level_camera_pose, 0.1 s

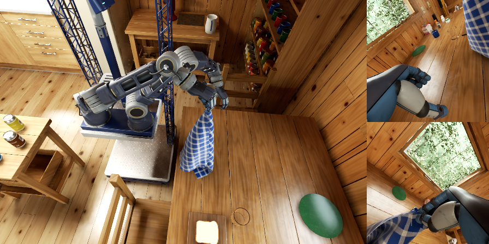R 112 534 464, 29 95 -12, 85 -31 -41, 0, tips 14 29 104, 18 39 104, 3 38 105, -11 38 102. L 241 896 790, -14 95 -27, -68 10 73, 58, tips 13 -4 104, 17 -74 105, 4 -75 105, -10 -75 102. Camera 1116, 2 81 59, 100 -2 0
R528634366529595488585469459000t500500500i500500500m500500500r500500500 L560724448486595473432510573058t500500500i500500500m500500500r500500500

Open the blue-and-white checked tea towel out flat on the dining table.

R527621363541590482580456459000t505540475i495475485m503488492 L555725444481590460424513564058
